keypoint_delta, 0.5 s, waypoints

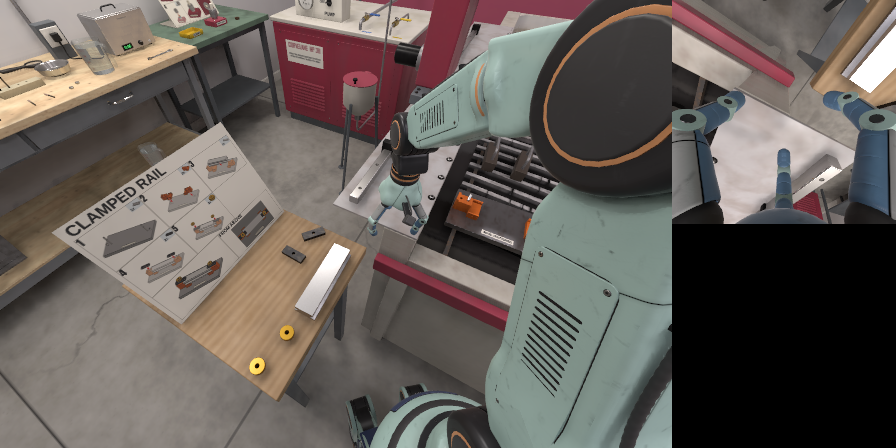R 142 518 414, 1 100 0, -88 0 47, 95, tips 0 -56 147, 48 28 147, -48 28 147. Base. Head -12 52. Camera 1512, 0 79 62, 100 0 0

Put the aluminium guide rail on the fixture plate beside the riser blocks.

R329515402503500499493499499t500500500i500500500m500500500 B500500500 E500499
